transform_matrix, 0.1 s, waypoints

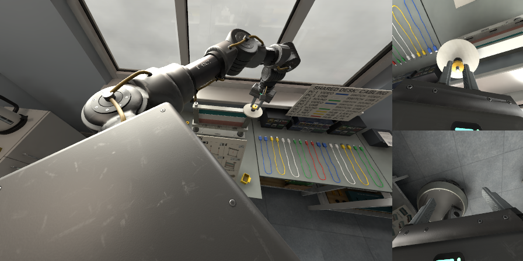R 59 -401 654, 0 0 -100, -71 -71 1, 110. L 670 294 1061, 0 0 -100, -28 96 0, 25. Base. Head 55 57. Camera 90 58 1608, 32 45 -83, 82 -58 0
right matrix: 0.707 -0.707 -0.004 0.059 -0.707 -0.707 -0.003 -0.401 -0.001 0.005 -1.000 0.654; gripper: 0.110
left matrix: -0.960 -0.279 -0.003 0.670 -0.279 0.960 0.001 0.294 0.003 0.002 -1.000 1.061; gripper: 0.025
base: 0.000 0.000 0.000
head: 0.958 0.988

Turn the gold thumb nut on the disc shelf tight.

right matrix: 0.707 -0.707 -0.004 0.059 -0.707 -0.707 -0.003 -0.402 -0.001 0.005 -1.000 0.654
left matrix: -0.980 0.198 -0.002 0.669 0.198 0.980 0.003 0.294 0.002 0.003 -1.000 1.061; gripper: 0.000
head: 0.943 0.983
